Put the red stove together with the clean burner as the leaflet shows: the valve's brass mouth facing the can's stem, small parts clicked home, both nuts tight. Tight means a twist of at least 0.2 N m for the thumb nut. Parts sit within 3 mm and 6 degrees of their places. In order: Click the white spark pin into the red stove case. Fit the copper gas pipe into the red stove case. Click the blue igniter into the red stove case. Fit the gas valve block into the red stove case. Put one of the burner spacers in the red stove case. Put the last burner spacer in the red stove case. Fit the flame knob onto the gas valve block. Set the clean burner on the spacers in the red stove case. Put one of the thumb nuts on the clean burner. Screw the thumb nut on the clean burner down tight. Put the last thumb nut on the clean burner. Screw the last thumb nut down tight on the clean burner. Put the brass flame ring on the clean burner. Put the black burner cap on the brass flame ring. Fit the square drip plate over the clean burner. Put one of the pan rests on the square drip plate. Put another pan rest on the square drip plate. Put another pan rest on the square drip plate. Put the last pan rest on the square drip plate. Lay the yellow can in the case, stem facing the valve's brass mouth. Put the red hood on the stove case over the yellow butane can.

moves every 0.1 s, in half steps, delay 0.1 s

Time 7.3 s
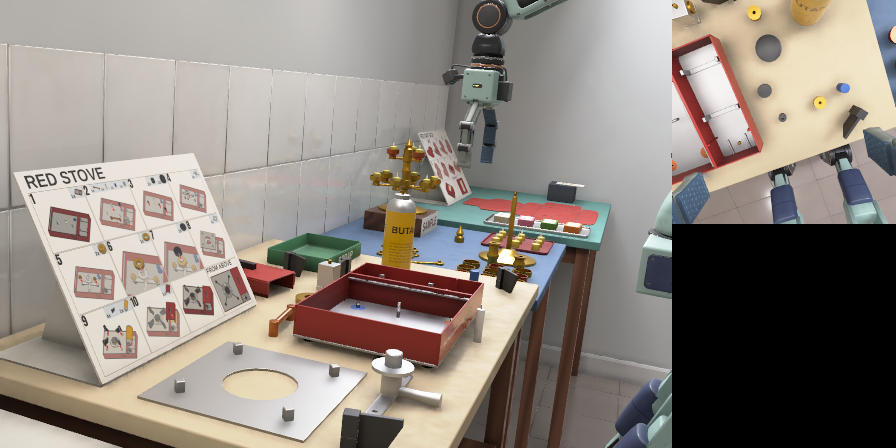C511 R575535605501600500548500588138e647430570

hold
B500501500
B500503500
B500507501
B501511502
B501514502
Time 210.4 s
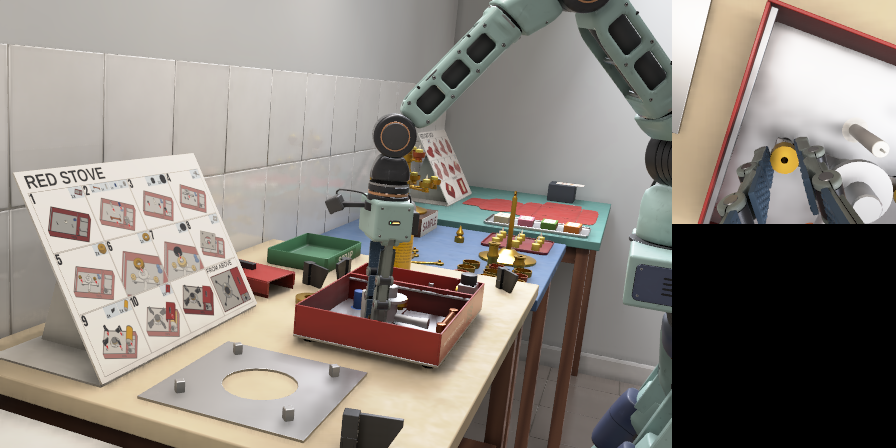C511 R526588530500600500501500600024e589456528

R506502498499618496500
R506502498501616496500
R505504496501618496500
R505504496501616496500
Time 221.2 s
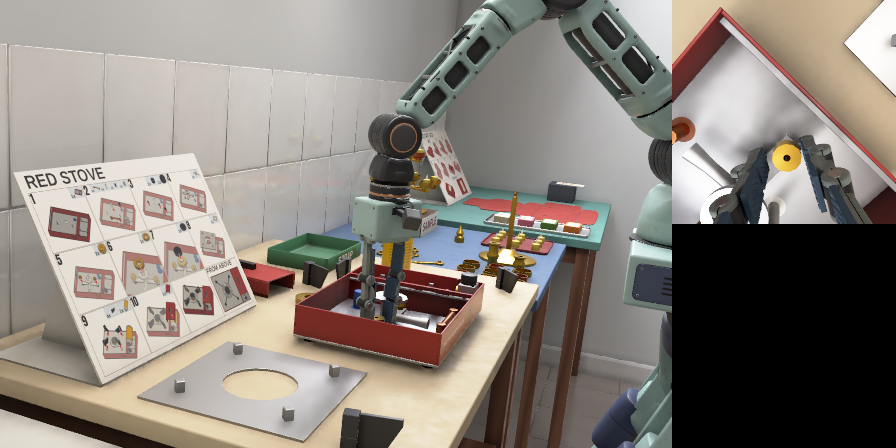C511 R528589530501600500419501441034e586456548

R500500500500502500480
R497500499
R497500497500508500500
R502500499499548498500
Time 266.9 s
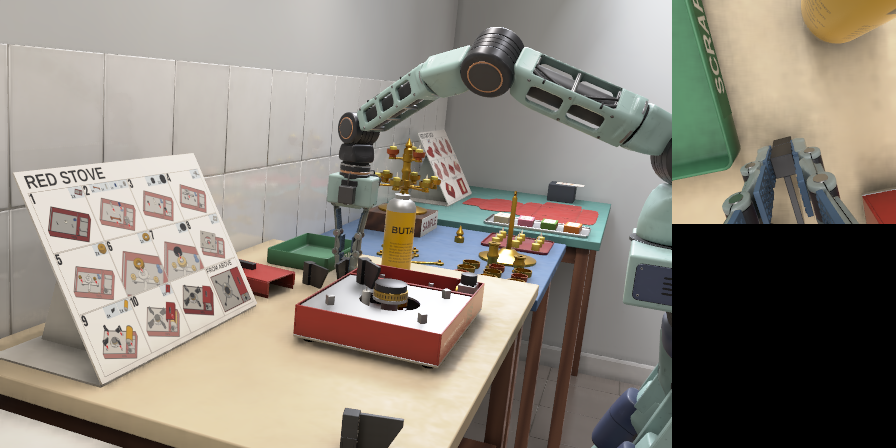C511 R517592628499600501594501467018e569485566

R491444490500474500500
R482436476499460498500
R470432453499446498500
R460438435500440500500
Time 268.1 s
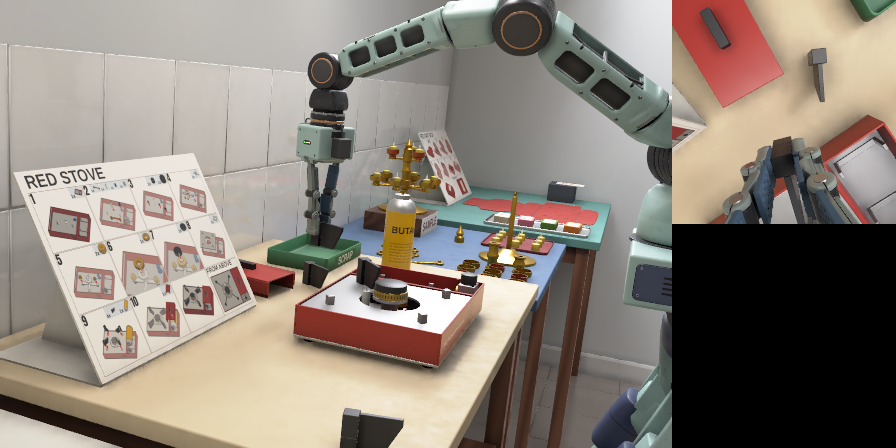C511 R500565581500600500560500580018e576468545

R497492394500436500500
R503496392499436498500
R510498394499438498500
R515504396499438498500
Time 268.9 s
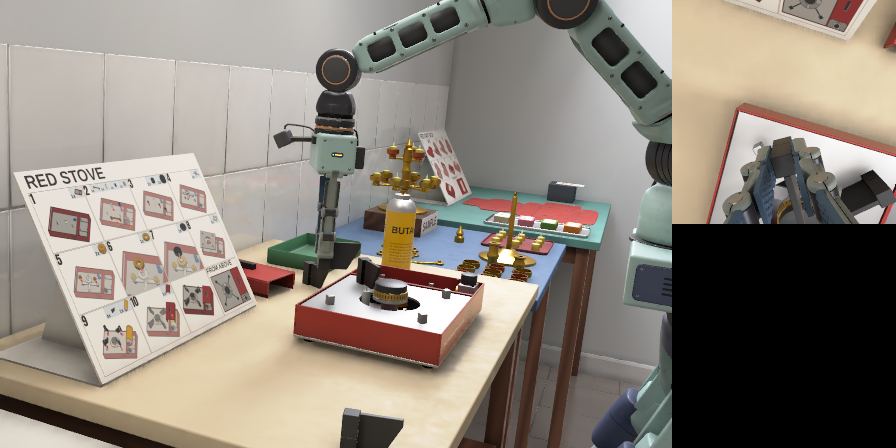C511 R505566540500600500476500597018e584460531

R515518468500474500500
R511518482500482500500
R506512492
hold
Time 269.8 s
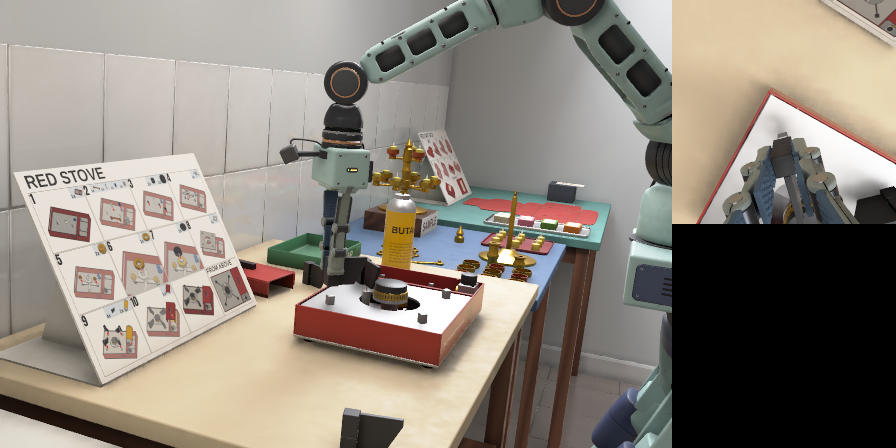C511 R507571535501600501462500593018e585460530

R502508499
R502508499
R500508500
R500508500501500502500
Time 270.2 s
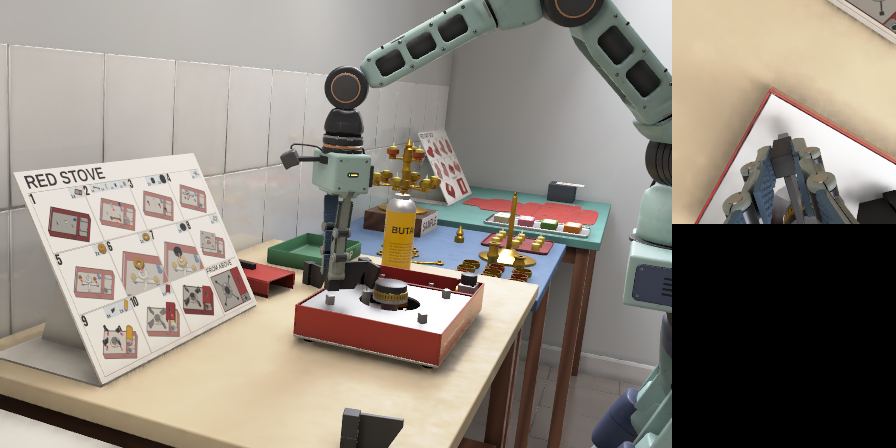C511 R508573535501600501462500592018e584461529

R500510500
R500510500
R500510500
R500508500e498506492
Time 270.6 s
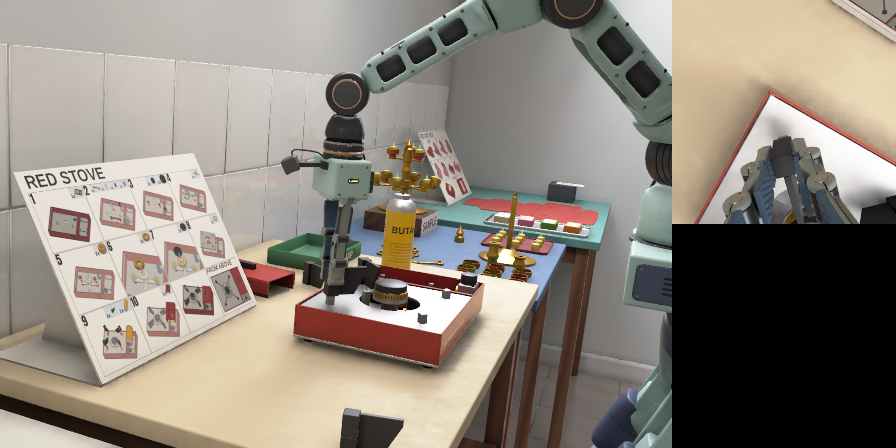C511 R508575535500600501462499592018e584461529

R501510502
R500510500
R501510502
R501510502
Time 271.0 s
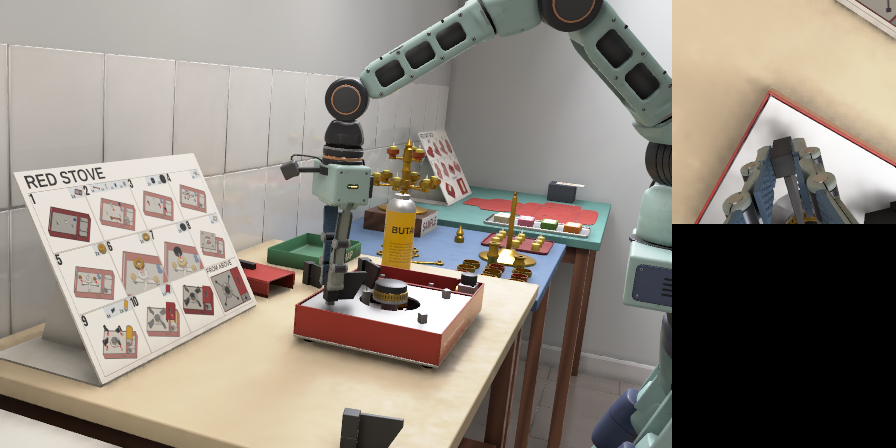C511 R508577535500600501462499592018e584462528

R500510500
R500508500
hold
hold
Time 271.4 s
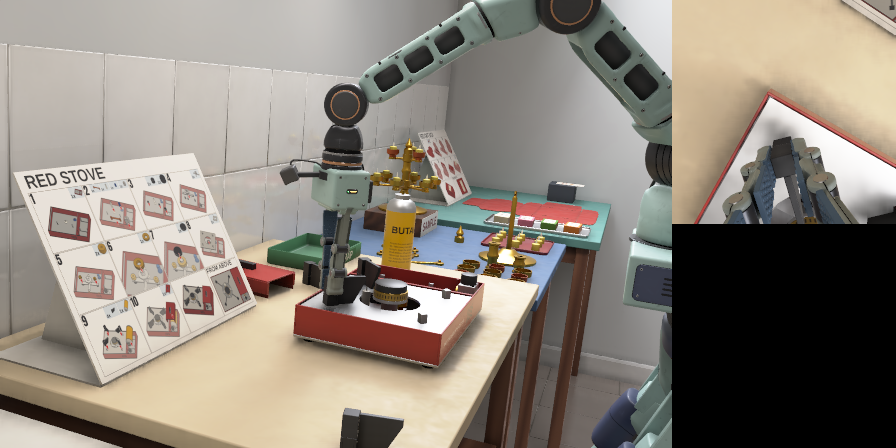C511 R508578535500600501462499592018e583463528

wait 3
R500502500500500500519
hold
hold
R500500500
hold
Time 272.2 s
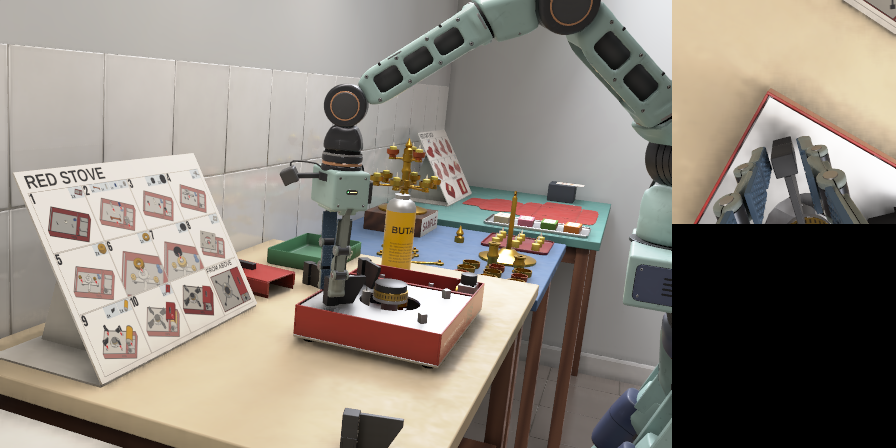C511 R508579535500600501462499592037e583463528

hold
R500488500
R500468500
R498452513500508500500
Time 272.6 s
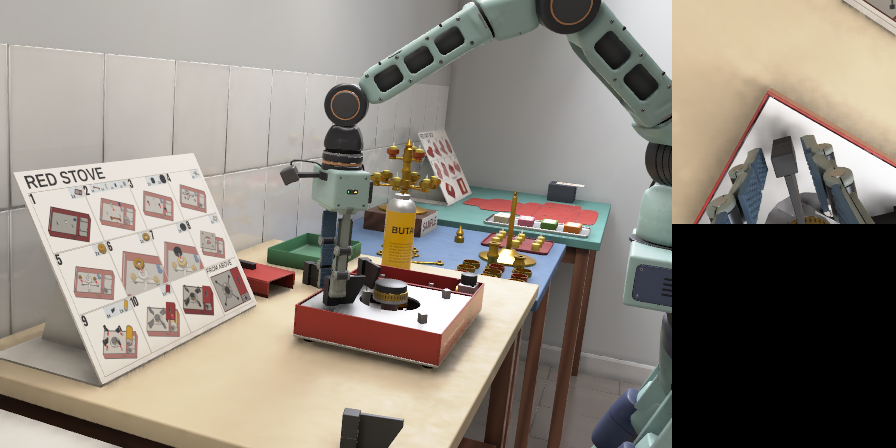C511 R508577535500600501462499592037e584462528

R495442537500520500500
R491448570500534500500
R487468603500548500500
R482486626499554498500
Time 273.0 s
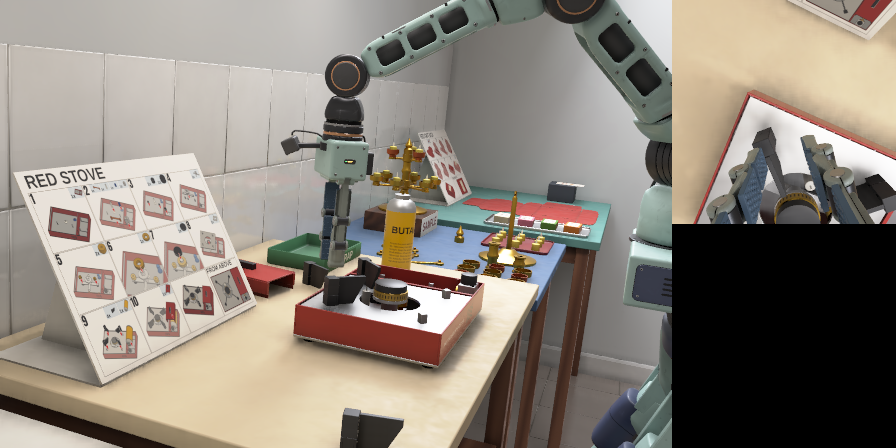C511 R507566545500600501480499598037e585459534

R480496633497556499500
R482502632498556501500e469528548
R484504631501556502500
R483510628501556502500
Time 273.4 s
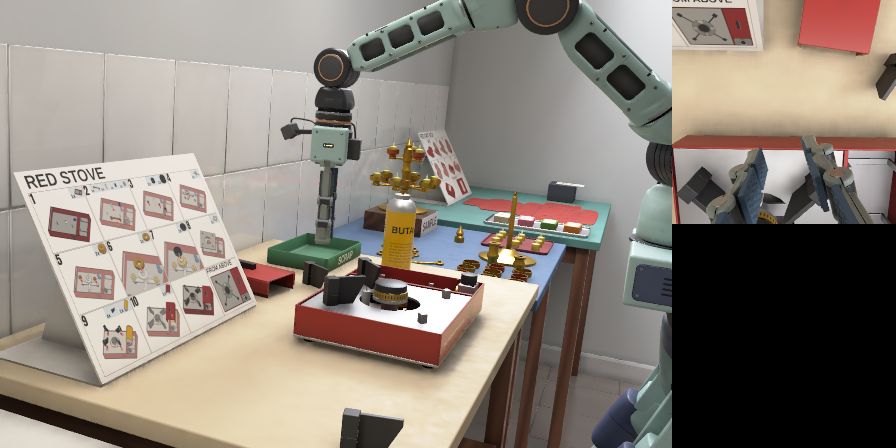C511 R503565574500600500523500597037e578465545

R483516628500554500500
R483524621500552500500
R485532608501548502500
R489540588501542502500
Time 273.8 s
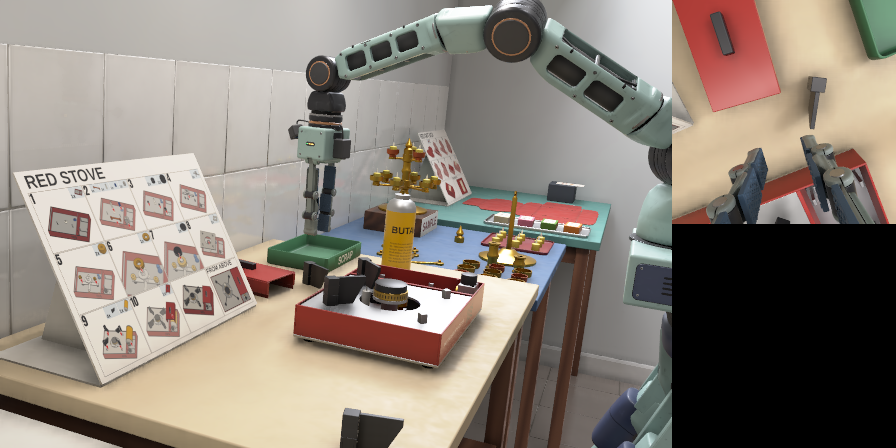C511 R499569601501600500560500580037e571477560

R491546562501534502500
R495546542501528502500
R496540520501520502500
R498526507503512501500
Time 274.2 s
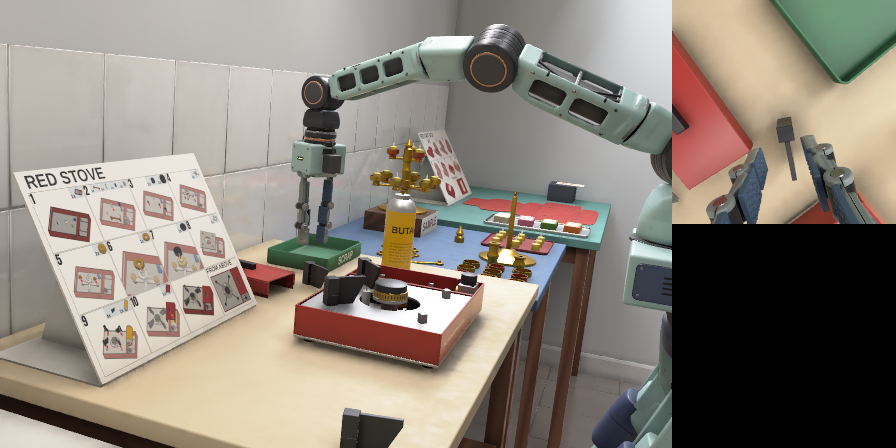C511 R498578613500600499577500563037e569487567

R498512501
hold
R500500500500500500500
hold
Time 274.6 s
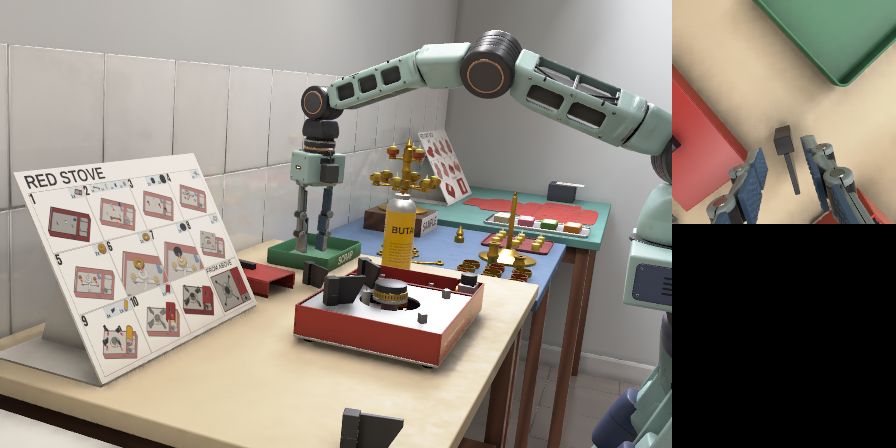C511 R498581614500600500580500561037e568487567

hold
R499516498
R499532498
R500542500
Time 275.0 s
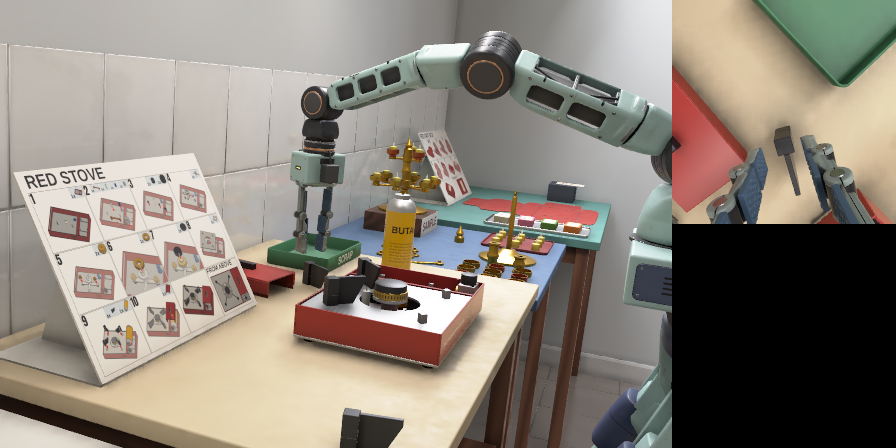C511 R498583614500600500580500560037e568489567

R500542500
R500534500
R500526500
R500514500
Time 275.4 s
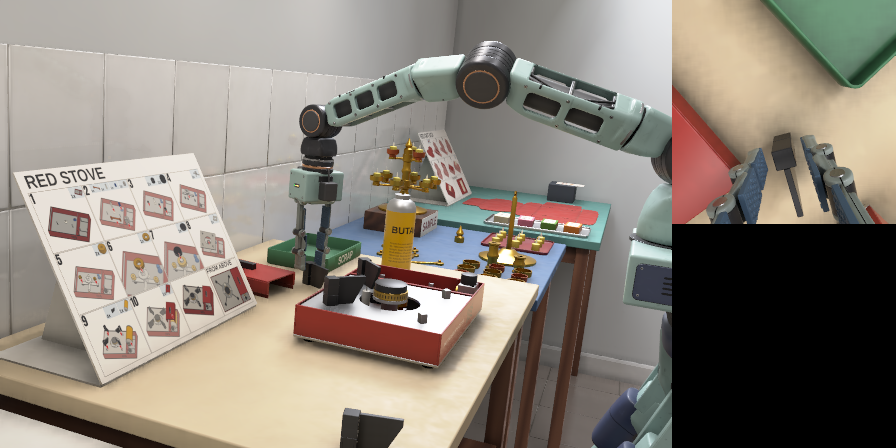C511 R498591614500600500580500561037e567492567

hold
hold
R500500500500498500472
hold
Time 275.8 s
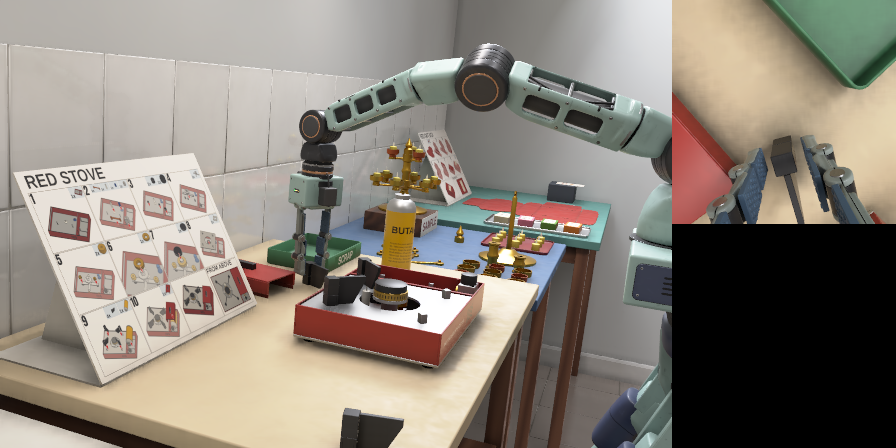C511 R498593614500600500579500561035e567493567

hold
hold
hold
hold
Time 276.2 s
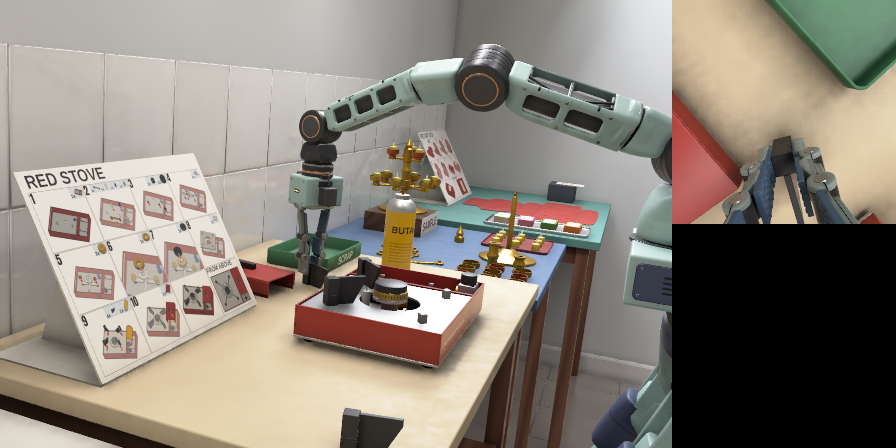C511 R498593614500600500579500561018e567493567

R500498500
R500482500500496500500e501494496
R502462499500490500500e502484493
R504444492500474500500
R509434482500458500500
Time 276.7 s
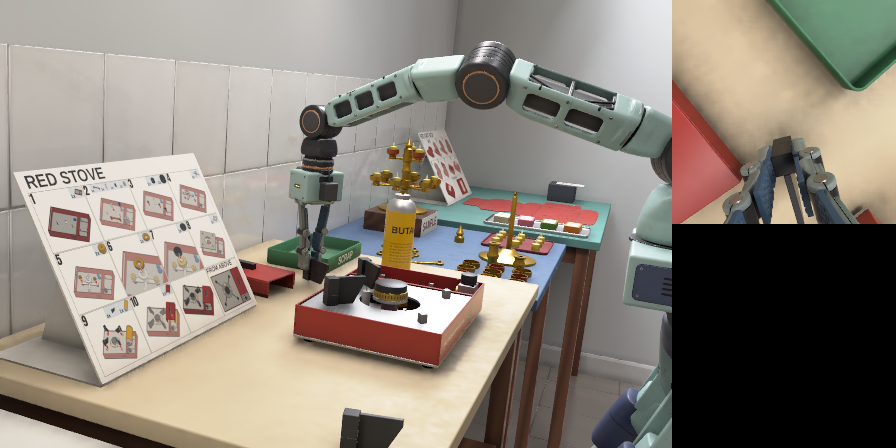C511 R498589614500600500577500564018e567491567

R518430465499446498500
R527428447501438497500
R533438433502434499500
R537448425500434500500
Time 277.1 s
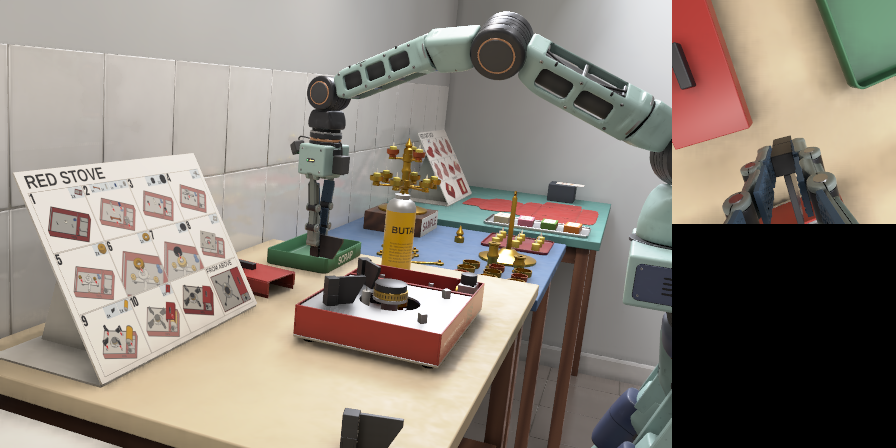C511 R502572605499600501542500591018e574472559

R539458420499434498500
R540464417501434497500
R542470415501434497500
R543476412499434498500
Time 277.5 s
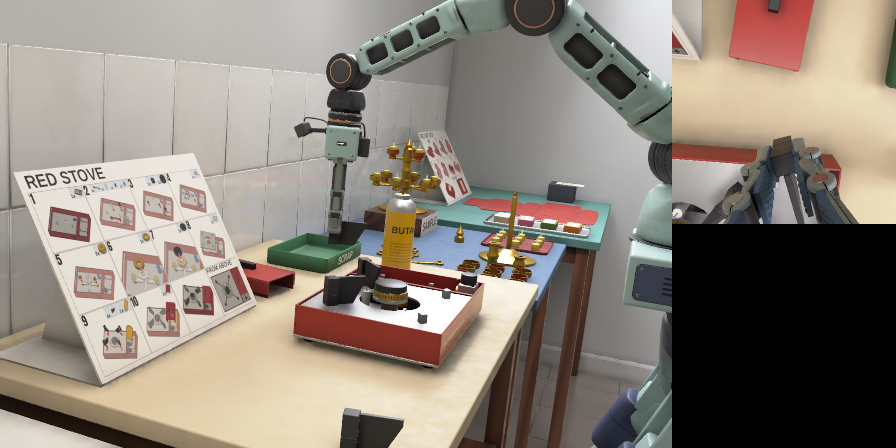C511 R511564587499600501492499600018e585457550

R544480414499434498500e546454468
R543484412499434498500
R543488412499434498500
R544490414501434497500
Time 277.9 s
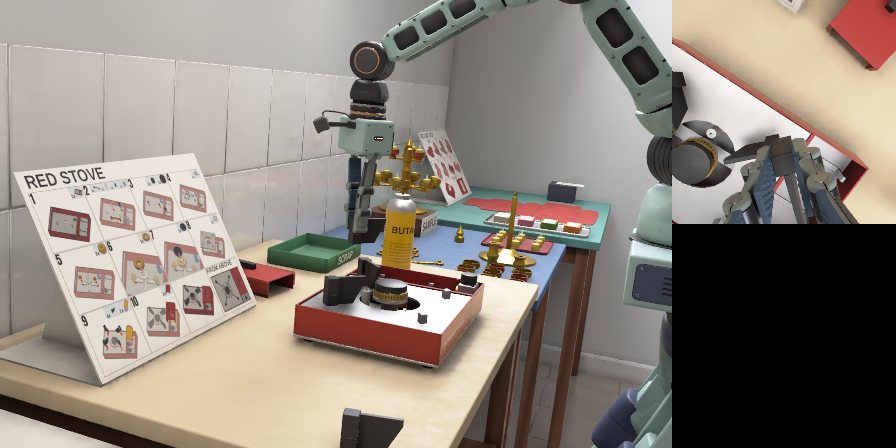C511 R520560568499600501445499584018e596447544

R545492412501434497500
R544496410500434500500
R544500410499434498500
R544504414499436498500
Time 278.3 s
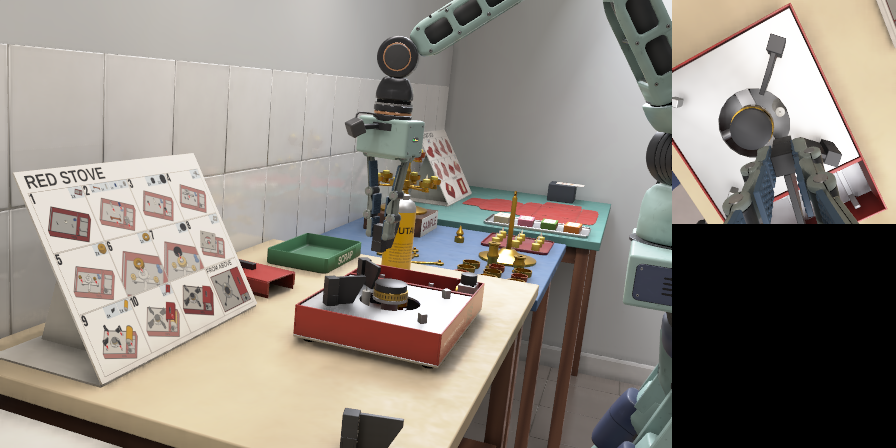C511 R530559549499600501411499546018e605441541

R542508415499436498500
R542512415500436500500
R538518422500442500500
R533524433500446500500
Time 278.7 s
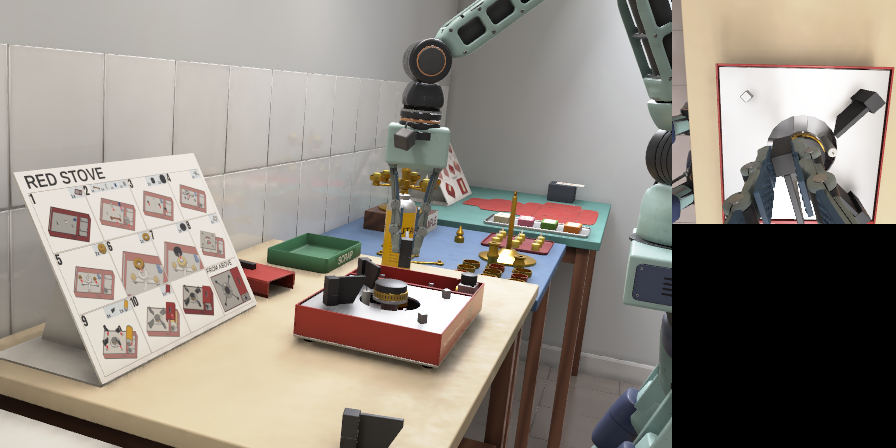C511 R539561530499600501400499499018e610439538

R526532450499456498500
R517536467499464498500
R508532480500472500500e487510487
R503524491500482500500
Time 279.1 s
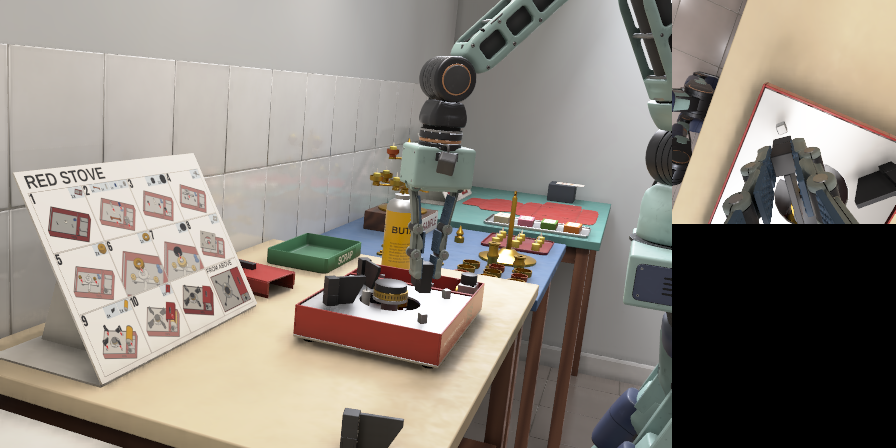C511 R543567521500600501405500470018e608440536

R503514497498492501500
hold
R500498500500500500500
hold
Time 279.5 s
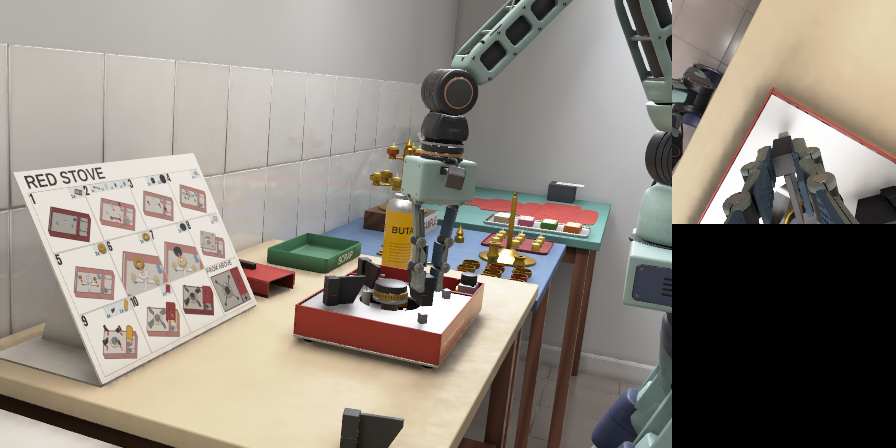C511 R544570520500600501407500462018e607441535

hold
hold
R501504502
R499506503
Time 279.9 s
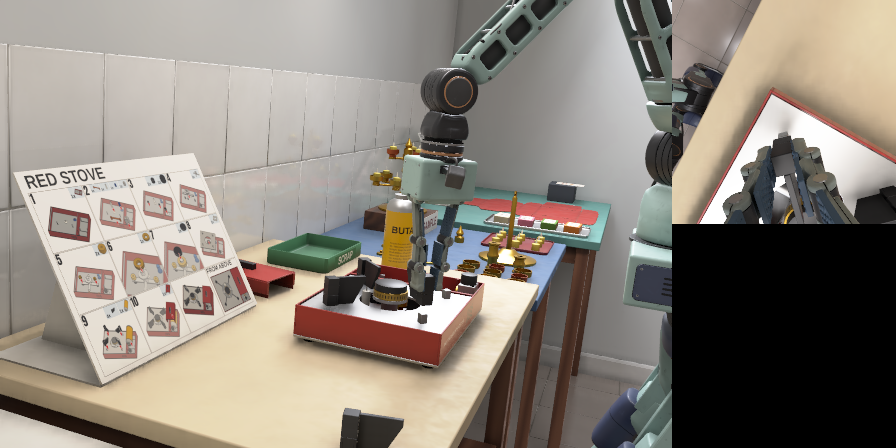C511 R544570520500600501407500462018e607441535

R498508501499498503500
R500508500
R503508501
R500508500
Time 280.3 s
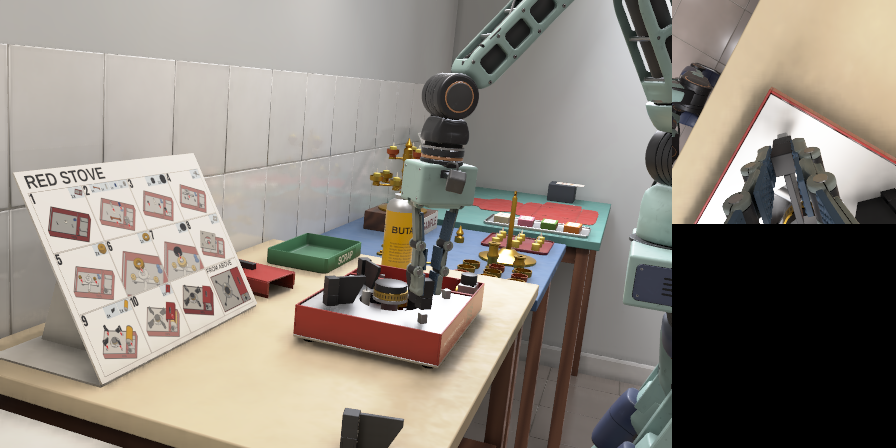C511 R544572520499600500408499461018e606441535

R500508500
R500508500
R500510500
R500510500
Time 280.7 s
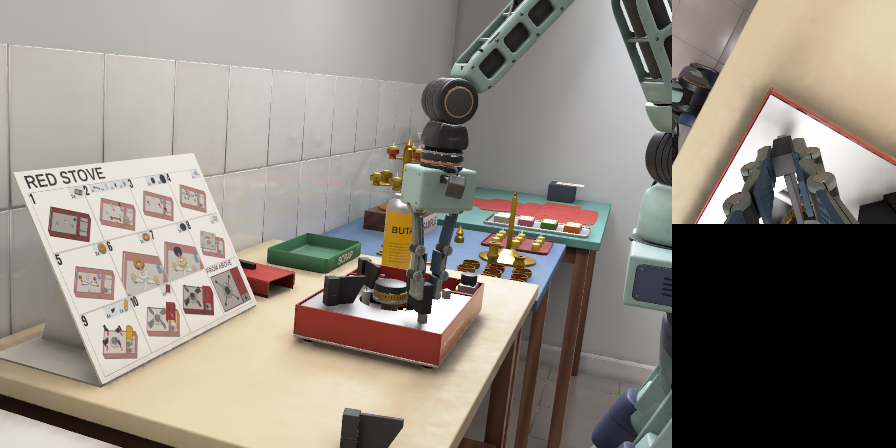C511 R544574520499600500408499461018e605442535

R498510501
R498510501
R498510501
R500510500
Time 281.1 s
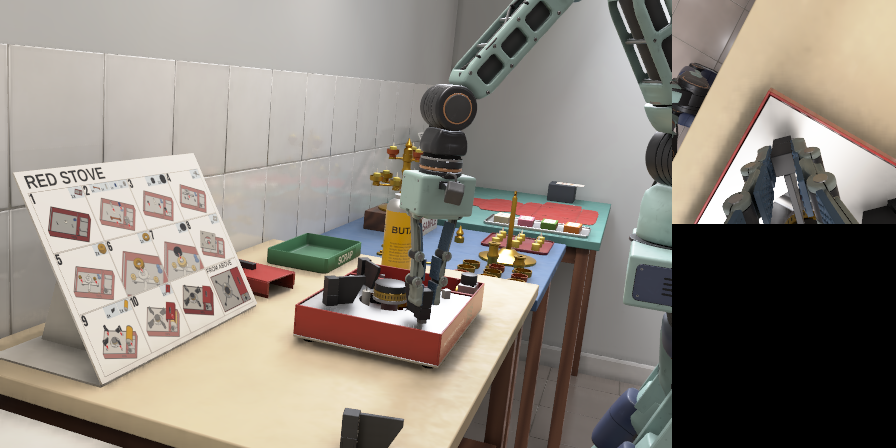C511 R544577520499600500408499462018e603443535

R500510500
R500508500
R500504500
hold
hold
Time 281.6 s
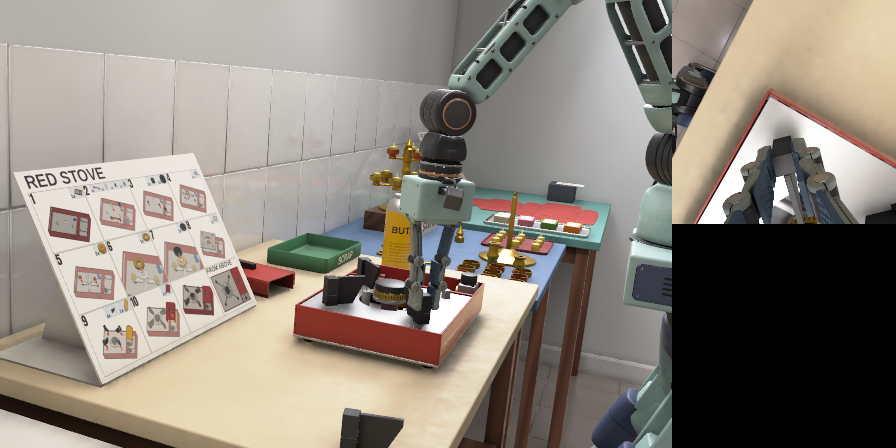C511 R544578520499600500408499462018e602444535

hold
hold
R500500500
hold
hold
hold
R500500500500500500519
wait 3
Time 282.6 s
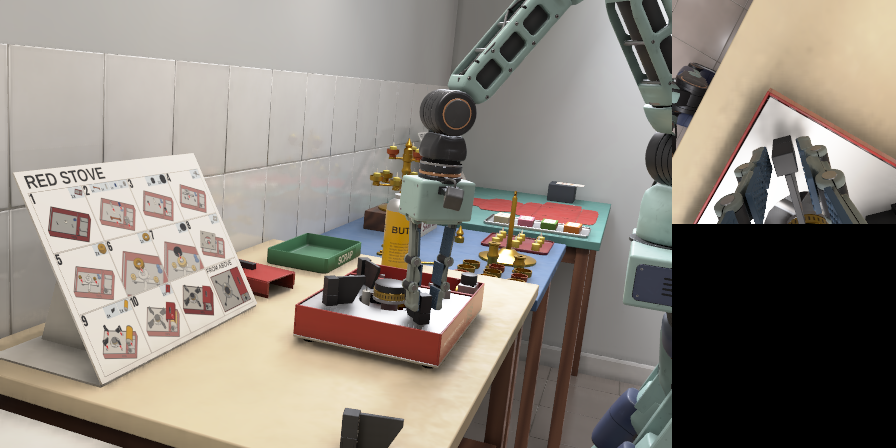C511 R544578520499600500408499462037e603444535

hold
hold
R500494500
R500476500
R498458492500496500500
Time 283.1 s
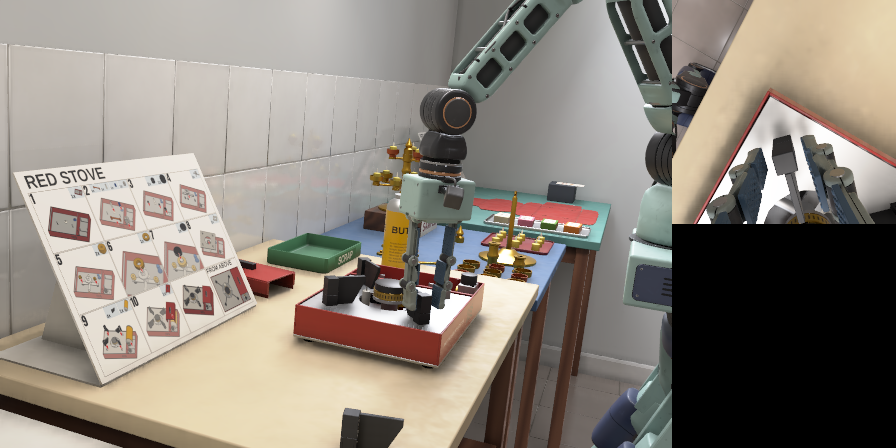C511 R544576520499600500408499462037e604443535

R490446470501486502500
R478450440501476504500
R467468406501466504500
R458484383503460503500
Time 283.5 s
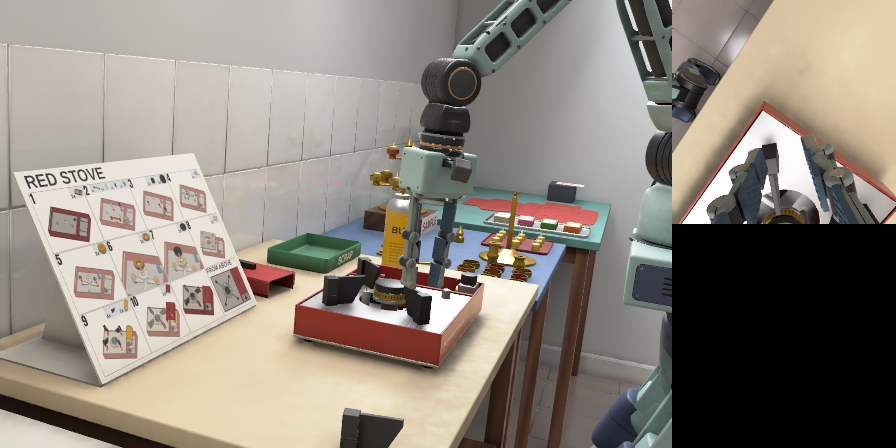C511 R539566507496600500416497446037e606442533

R455494376504456505500
R455500376502456506500e465542444
R457504379502458506500
R455508376504458505500
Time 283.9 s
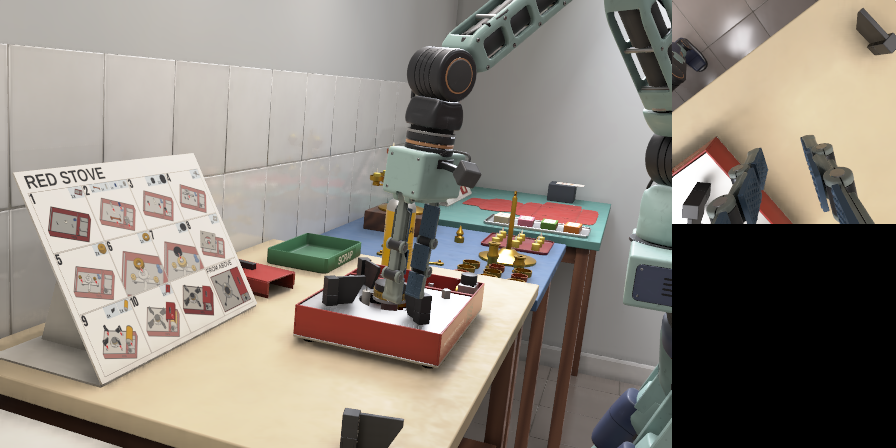C511 R530565484494600501434497425037e600448524

R454514378504458507500
R456522384502460508500
R462530397502464506500
R467538412502466506500
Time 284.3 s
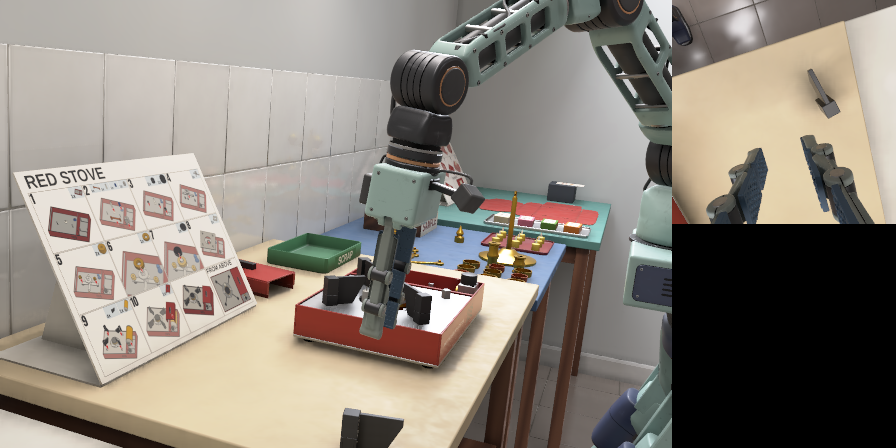C511 R520570455489599503464499407037e589468507

R475546437502472506500
R483548459501478504500
R491542480501484504500
R496530493499490503500
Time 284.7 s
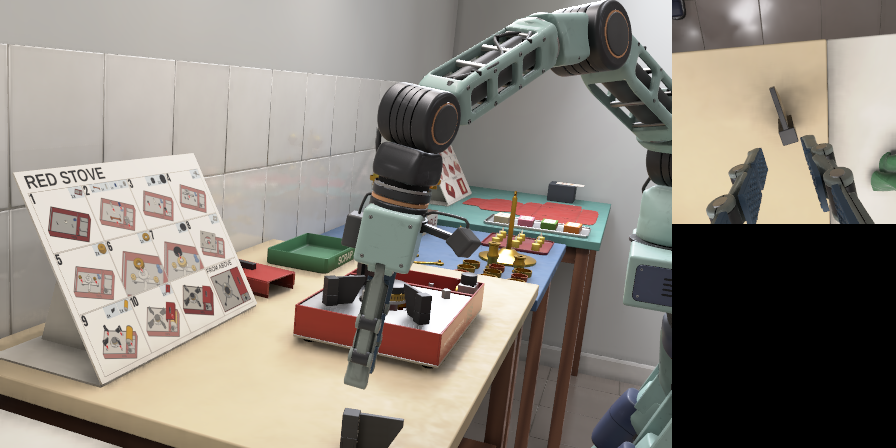C511 R516579445487599503481501402037e585480500

R499514498499496503500
hold
R500500500
R498500501500500500500
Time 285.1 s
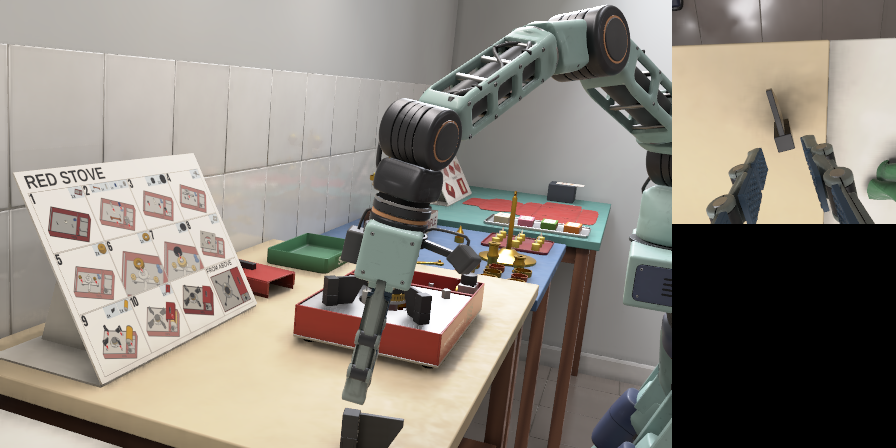C511 R516581445486599502483500401037e585481500

hold
R500500500
R500506500
R497518499499500498500
